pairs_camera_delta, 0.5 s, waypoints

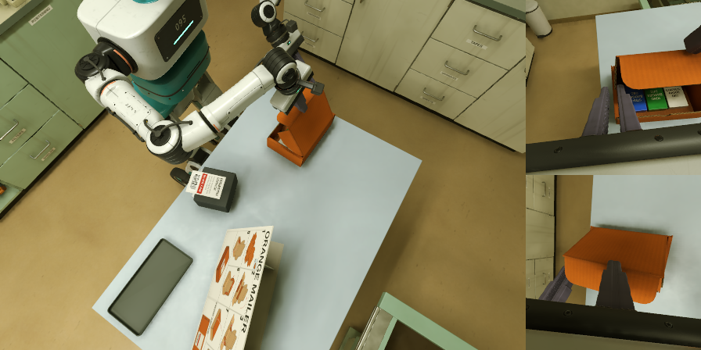R 122 -208 886, 33 14 93, -54 84 6, 0. L 157 -312 980, 60 64 48, -55 76 -33, 14. Base. Camera 955, -1 -35 -93

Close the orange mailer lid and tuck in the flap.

R: position x=-26 y=-7 z=+34 rotation rx=-0.4 ry=-0.2 rz=+0.3 grip=+1 | L: position x=+58 y=+39 z=-4 rotation rx=+5.9 ry=-24.2 rz=+16.4 grip=-14 | base forward=+0 left=+0 turn_left=+0.0
